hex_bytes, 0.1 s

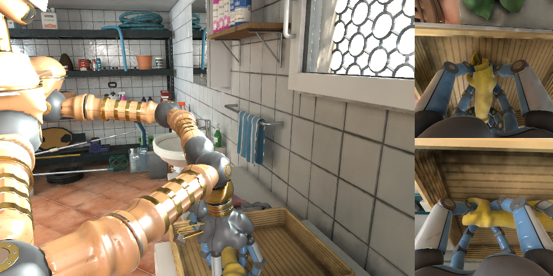R 61 508 624, 18 98 4, 48 -12 87, 50, tips 0 -35 178, 35 -2 178, -3 35 178, -34 2 178. L 23 509 773, 18 98 5, 46 -13 88, 49, tips 0 33 178, 31 -2 178, 1 -36 179, -34 2 178. Base. Camera 611, 0 25 97, 100 1 0

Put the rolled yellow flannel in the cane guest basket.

8277D780C85685C7FDD0D8008008008008008008008008008008008008277D380885A8597FED2D800800800800800800800800800800800800800800800
